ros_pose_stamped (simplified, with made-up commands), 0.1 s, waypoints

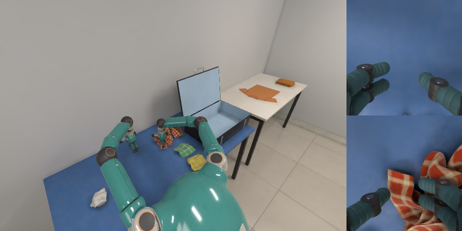R 620 -250 32, 5 -4 -100, 87 -49 6, 34, tips 0 -26 145, 12 25 146, -12 25 146. L 602 17 173, 0 -1 -100, 100 0 0, 35, tips 0 26 145, 12 -25 146, -12 -26 146. Base. Camera -222 329 1011, 64 -53 -56, -65 -76 -1
right_pose: {position: {x: 0.6205, y: -0.2497, z: 0.0324}, orientation: {x: 0.862, y: 0.507, z: 0.013, w: 0.029}}
right_gripper: {position: 0.0336}
right_thumb: {thumb_x: 0.0000, thumb_y: -0.0256, thumb_z: 0.1453}
right_index: {index_x: 0.0115, index_y: 0.0250, index_z: 0.1464}
right_middle: {middle_x: -0.0115, middle_y: 0.0251, middle_z: 0.1464}
left_pose: {position: {x: 0.6024, y: 0.0171, z: 0.1732}, orientation: {x: 0.709, y: 0.706, z: -0.001, w: 0.005}}
left_gripper: {position: 0.0349}
left_thumb: {thumb_x: 0.0000, thumb_y: 0.0265, thumb_z: 0.1451}
left_index: {index_x: 0.0115, index_y: -0.0254, index_z: 0.1463}
left_middle: {middle_x: -0.0115, middle_y: -0.0256, middle_z: 0.1463}
base: {forward: 0.0000, left: 0.0000, turn_left: 0.000}

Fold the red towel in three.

right_pose: {position: {x: 0.6185, y: -0.2513, z: 0.0240}, orientation: {x: 0.863, y: 0.504, z: 0.014, w: 0.034}}
right_gripper: {position: 0.0331}
right_thumb: {thumb_x: 0.0000, thumb_y: -0.0248, thumb_z: 0.1450}
right_index: {index_x: 0.0115, index_y: 0.0240, index_z: 0.1462}
right_middle: {middle_x: -0.0115, middle_y: 0.0244, middle_z: 0.1467}
left_pose: {position: {x: 0.6022, y: 0.0175, z: 0.1738}, orientation: {x: 0.708, y: 0.706, z: -0.001, w: 0.005}}
left_gripper: {position: 0.0352}
left_thumb: {thumb_x: 0.0000, thumb_y: 0.0260, thumb_z: 0.1449}
left_index: {index_x: 0.0115, index_y: -0.0258, index_z: 0.1464}
left_middle: {middle_x: -0.0115, middle_y: -0.0248, middle_z: 0.1458}
base: {forward: 0.0001, left: 0.0000, turn_left: 0.000}
